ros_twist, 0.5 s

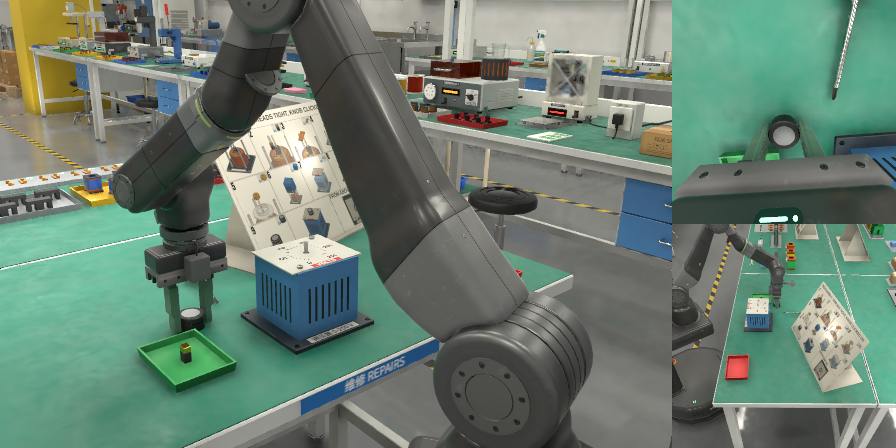R 529 -241 14, 0 0 -100, -58 -81 0, 41. Base. Camera 86 553 469, 25 -91 -32, -96 -26 1

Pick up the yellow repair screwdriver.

twist: {linear: {x: -0.001, y: -0.001, z: 0.001}, angular: {x: 0.00, y: 0.00, z: 0.00}}
gripper: {position: 0.080}
cmd_vel: {linear: {x: 0.000, y: 0.000}, angular: {z: 0.000}}
